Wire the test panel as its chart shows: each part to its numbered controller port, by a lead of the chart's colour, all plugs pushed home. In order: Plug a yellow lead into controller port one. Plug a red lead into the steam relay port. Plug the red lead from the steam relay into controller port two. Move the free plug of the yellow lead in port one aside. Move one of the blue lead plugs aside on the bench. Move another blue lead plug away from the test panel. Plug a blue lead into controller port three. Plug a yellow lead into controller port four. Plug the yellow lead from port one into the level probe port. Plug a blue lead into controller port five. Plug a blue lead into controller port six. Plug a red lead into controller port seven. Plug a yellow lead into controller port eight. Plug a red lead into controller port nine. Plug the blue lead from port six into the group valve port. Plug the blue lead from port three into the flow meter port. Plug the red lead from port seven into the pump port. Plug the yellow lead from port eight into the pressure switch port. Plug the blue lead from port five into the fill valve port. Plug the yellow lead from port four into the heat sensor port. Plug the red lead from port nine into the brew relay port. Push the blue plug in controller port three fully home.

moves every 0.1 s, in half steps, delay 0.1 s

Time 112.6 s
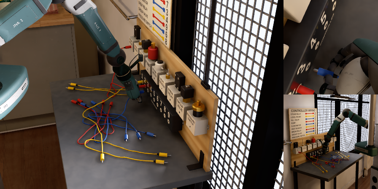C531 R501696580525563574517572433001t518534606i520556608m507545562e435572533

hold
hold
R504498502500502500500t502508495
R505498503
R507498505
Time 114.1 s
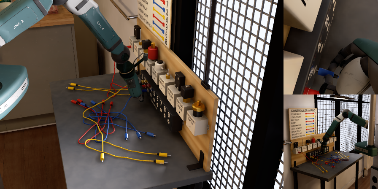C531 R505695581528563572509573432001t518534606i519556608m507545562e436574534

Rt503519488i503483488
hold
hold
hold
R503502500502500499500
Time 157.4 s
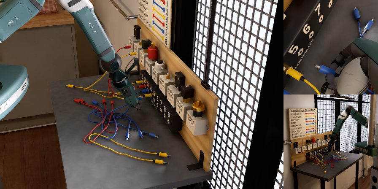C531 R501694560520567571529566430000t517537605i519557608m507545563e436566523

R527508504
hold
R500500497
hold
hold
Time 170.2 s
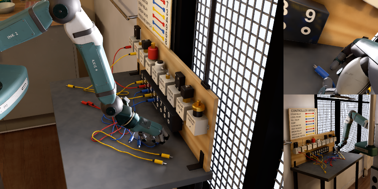C531 R517705505522594528593489465010t517529606i517565608m507543575e449577497

R497502500536532491500
R497502500528524493500
R500500500516514494500
R500500500506504498500
hold
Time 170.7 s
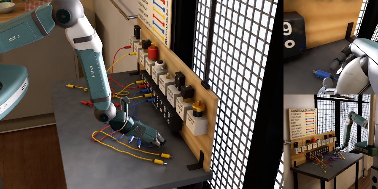C531 R517705506537581546581496441010t517529606i517565608m507543575e451581496

hold
hold
R508506501503502497500
R515514503505504496500
R514522504
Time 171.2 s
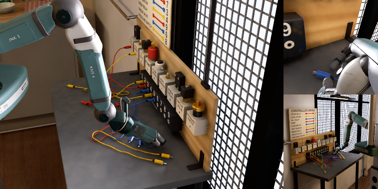C531 R518706506538580546580496440010t517529606i517565608m507543575e451581496

R507524502502502499500
R500516500
hold
R499504498500500500500t499500501
hold
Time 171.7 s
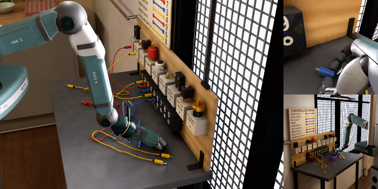C531 R520709507540579547579496439010t518529605i517565608m507543575e453586497

hold
Rt499502501i501497500
Rt499504501i501495500
hold
Rt499504500i500495500
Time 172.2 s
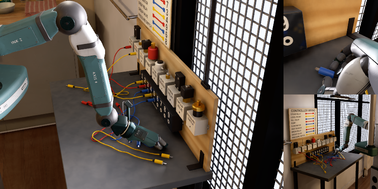C531 R520709507540579547579497439007t519531606i518562608m507543575e453586497

Ri500495500
Ri500495500
Rt499503498i501495497m500500499
Rt500512494i502488493m500500497
Rt501519489i504482488
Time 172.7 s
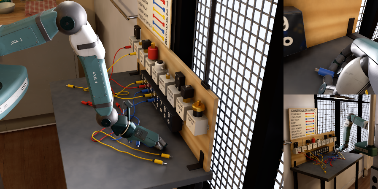C531 R520709506540579547579496439002t519533606i518557608m507543574e453586496

Rm500500497
Rt501519490m500500497
Rm500500497
Rm500500497
Rt501518489i504482488m500500497
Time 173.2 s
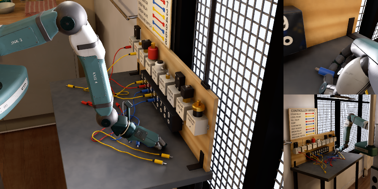C531 R520709506540579547579496439000t519535606i519556607m507543569e453586496

hold
R500500500m500500497
R500494500
R500486500i504483489m500500497
R500478500t501514493i503486492
R500472500t500509495i502490494m500501498
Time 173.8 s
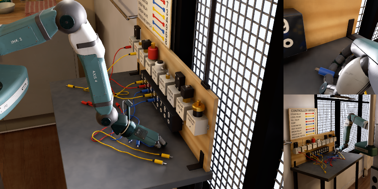C531 R520708506540579547579496439000t519535606i519556608m507544564e452585496

R500470500t500508496i502491495
R500478500m500501499
hold
hold
hold
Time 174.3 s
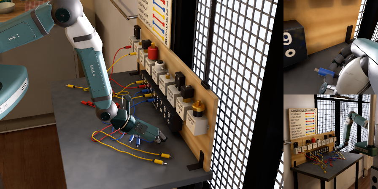C531 R520703506540579547579496439001t518534606i519556608m507545562e450580496

hold
hold
R498486507505502503500
R491472515511506507500
R483468530520512515500
R476472543529518523500
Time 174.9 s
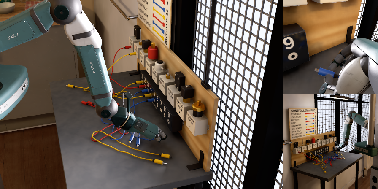C531 R519700508539578549578500438001t518534606i519556608m507545562e449577497

R472478557536524528500
R466482566537526532500
R462484570535526533500
R462486573531528534500t502510495
R463488577528528534500t502509495
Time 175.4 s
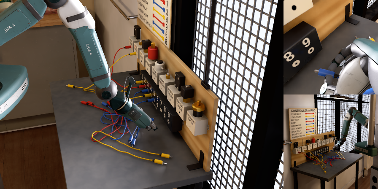C531 R511694522532570564560537429001t517534606i519556608m507545562e442567504

R465490580524526532500t502510495
R472494580518524532500t502512494i501489494
R484500578514524530500t502511494
R510508569511518522500t502512493
R530516556506512513500t503514492i503488493
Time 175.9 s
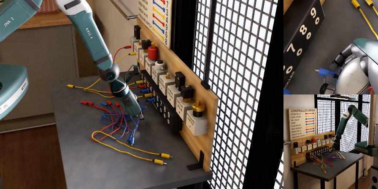C531 R503692542529566569529563428001t518534606i519556608m507545562e437563514

R539518535t502510495i502491495
R534514519t502511494
R521508506500500500500t501509496i502492496
hold
R502500499
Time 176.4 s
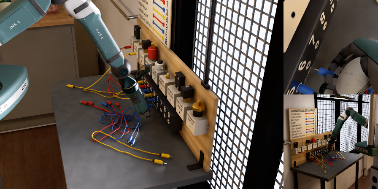C531 R510696550529566569521567428001t519534606i519556608m507545562e440570519

Rt501509495
hold
hold
hold
R501498502501504504500
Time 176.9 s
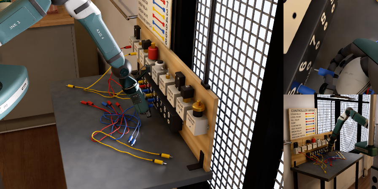C531 R511696550529566569521567428001t519534606i520556608m507545562e440570519

R504498502502510506500
R507498502502512506500
R506500501502512506500
R507500502501508504500
R508500504
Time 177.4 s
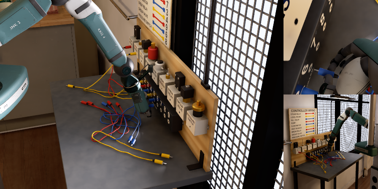C531 R512696550531566568513568428001t519534606i520556608m507545562e441570519

R510500502
R510498502
R508500501
R507500502
R510498502t502510495i500491495
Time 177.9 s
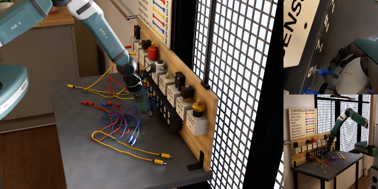C531 R514696551531566568511569428001t518534606i520556608m507545562e441571519

R511498504500502500500t503512493i501489493
R514498504501502502500t503514492i502488493
R514498504t504516491i503486492
R517500504t504518490i503485491
R518500506500500500500t504519489i504483489
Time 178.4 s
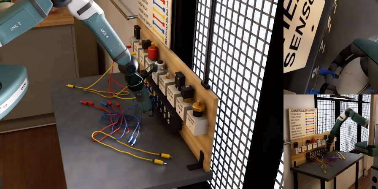C531 R515695552531567568510569428001t518535606i519556608m507545562e442572519

R521500506
R521500506
hold
hold
R508500504
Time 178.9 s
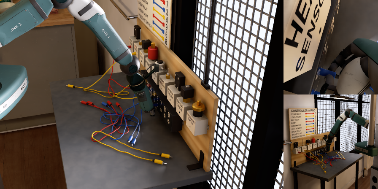C531 R516695552531567568509569428001t517535606i519556608m507545562e442573519

R504500502
R503500500499498498500
hold
R503500500500500500500
hold
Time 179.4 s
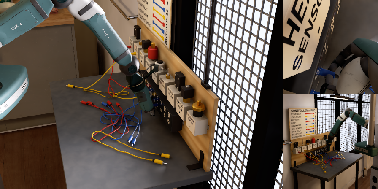C531 R516695552531566568511569428001t518535606i519556608m507545562e442573519

hold
R500500500t504515492i503487492
Rt501505498i501495498
R499500498t500499500i500501500
R497498497t500496501i500503500
R488488489500502500500t500495501i500505500
R475474479499500498500t500493500i499508499m500499505
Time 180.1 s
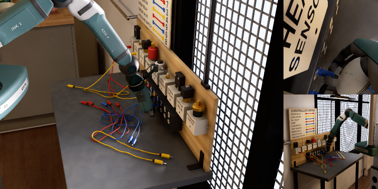C531 R516695551531566568510569428005t518532607i518559608m507545562e442572519

R458462480495482494500t500497499m500499506
R447460495489458486500i499503500m500500506
R442468514479432478500t500501499m500500506
R439476529474416472500t500501500m499500506
R436488539471410467500
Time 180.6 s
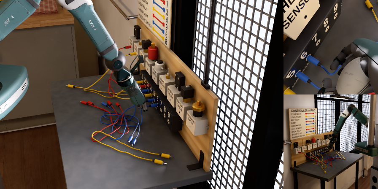C531 R503687550516570569542558431011t518528606i517565608m507544571e435562517

R436500545468408467500
R436516548466408465500m500500501
R435526550465410464500
R435536550465414461500
R441540551467418463500
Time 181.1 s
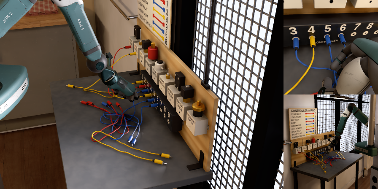C531 R486690560492587548595521477011t518529606i517565608m506543574e430559521

R458546547471430467500
R477550542476446473500
R498548533486466483500
R511540522492482491500
R512524511
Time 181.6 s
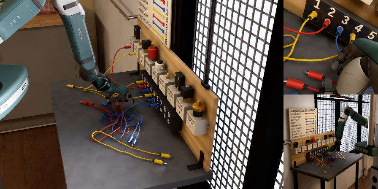C531 R480702568497597525597497523011t518529606i517565608m506543574e433568531

R505508503
R500500500502500499500
hold
hold
R495508509497496500500
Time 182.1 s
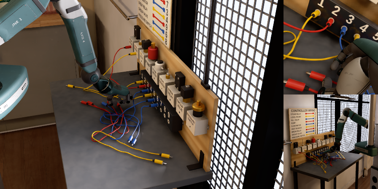C531 R481704569498597524597496525011t518529606i517565608m506543574e434571533

R490516513497492500500
R492524512497494500500
R497526505
R498518501
hold
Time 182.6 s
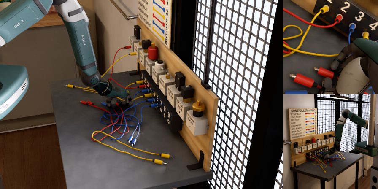C531 R480709571497597523596496529010t518529606i517565608m506543574e435574535

hold
Rt499500500
hold
Rt500503501i501496500
Rt500503499i501496498
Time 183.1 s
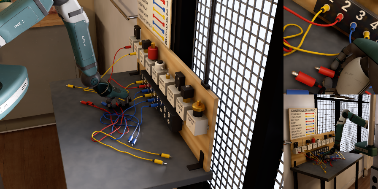C531 R480709571497597523596497529010t518529606i517565608m506543574e436575535

Rt500502500i500497500
Rt500504498i500496498
Rt500500501i500499501
Rt500503499i501496499
Rt500500501i500501501
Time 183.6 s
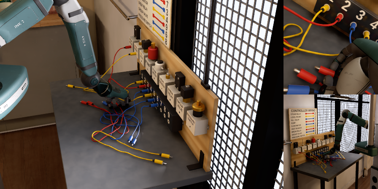C531 R480709571497597523596496529005t518532606i518561607m506543574e436575535

Rt500502499i500498499
Rt500504498i500496498m500500497
R500500500513514503500
R500500500531532506500t500502499i501497499m500500497
R499500498541542505500t500501500i500498500m500500497
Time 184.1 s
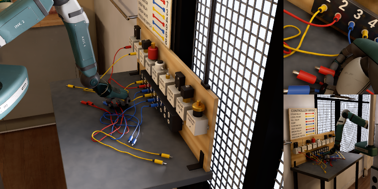C531 R480709571497596528597496522001t518535605i518558607m506543571e436575535

R500502497544540503500i500499500m500500497
R497504497544536500500t500500501i500499500m500500497
R499504498544532497500m500500499
R499504498532522497500m500500501
R500502497i500499500m500500502
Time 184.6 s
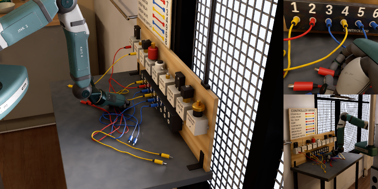C531 R480709572509579561599497489002t518534606i518559608m506544568e439582536

Rm500500503
hold
Rm500500502
Rm500500502
hold
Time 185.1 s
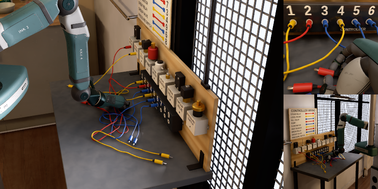C531 R480709572511577563599497487002t518534606i518559608m506543571e440584537

Rt500504499i501496498
Rt501510496i502490495m500500499
Rt501517491i503484490m500500497
Rt502519489i504482489
Ri503483489m500500497
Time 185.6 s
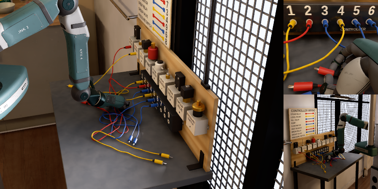C531 R480709572511577563599497487000t518536606i519557607m506543570e440584537

Rt502519489m500500497
Rm500500497
Rm500500497
hold
R500494500m500501497
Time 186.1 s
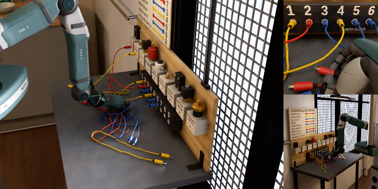C531 R480709572511577563599497487000t518536606i519557607m506543566e440584537

R500488500
R500482500
R498476501
R498470501
R500474500
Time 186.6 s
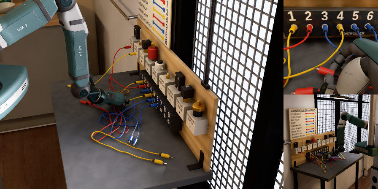C531 R480705572511577563599497487000t518536606i519557607m506544563e439581536

R500484500
hold
hold
hold
R500500500
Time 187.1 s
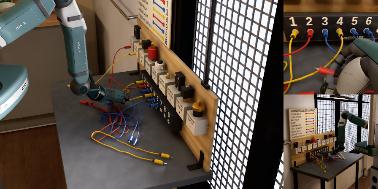C531 R480702572511577563599497487000t518536606i519557607m506544563e437577535

R499492498501502502500
R492476494504506507500
R480458482507512518500
R467448470511524530500
R462442456516534541500
R469438443517544546500
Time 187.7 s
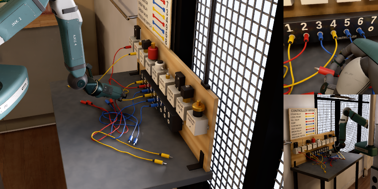C531 R476695569508575566597509478000t518536606i519557607m506544563e433568532

R484432433515552547500
R500430425514556545500
R518436424513558541500
R537454423512560540500
R561482429509560536500
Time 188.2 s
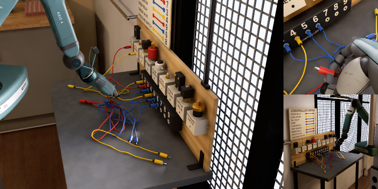C531 R474678553511568572568547444000t518536606i519557607m506544563e418548517

R587522442507550528500
R603558455505538519500
R607578467503530513500
R601576474502522509500
R590564483502516506500
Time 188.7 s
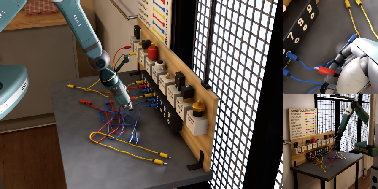C531 R495685541525568569529563428000t518536606i519557607m506544563e429555513

R577548493501510504500
R560532500
R541518503
R520506502
hold
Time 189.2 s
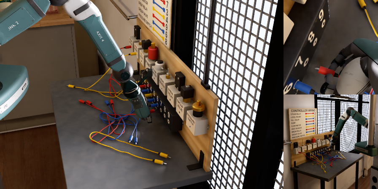C531 R512696540527569567521564426000t518536606i519557607m506544563e442569514

hold
hold
R503500500503506500500
R506500501504510502500
R507500502504514505500
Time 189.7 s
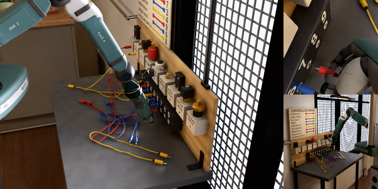C531 R514696541529568567519565426000t518536606i519557607m506544563e442570514

R507500502504512505500
R508500504503508503500
R508500504
R510498502
R510498502
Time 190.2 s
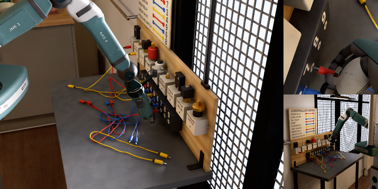C531 R516697541532567567512567427000t518536606i519557607m506544563e443571514

R508498501
R508498501
R510496500
R511496501501502502500
R513496503
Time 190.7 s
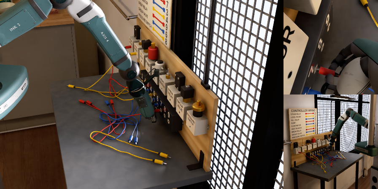C531 R517696542532567567512567427000t517536606i519557607m506544563e443572514

R517498504501502502500
R517498504
R518498506500500500500
R521498506
R522498508
